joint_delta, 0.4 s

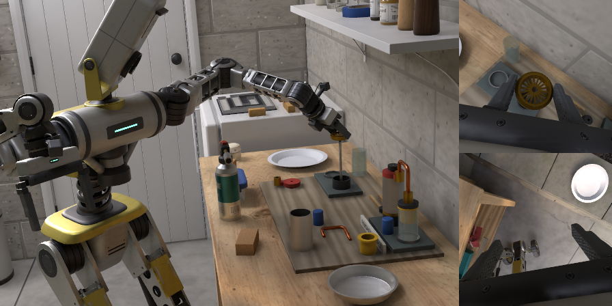R joints 132 85 -101 123 -79 104 -136, 339 -360 316, 22 -1 -97, -9 -100 0, 110. L joints 64 107 -73 107 49 -71 86, 321 668 209, 22 67 -71, 95 -30 0, 57. Torso joints 358. Base. Camera 1368 -1006 772, -64 71 -29, 75 65 -8

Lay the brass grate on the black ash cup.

L495497490499492509512492 B500500500
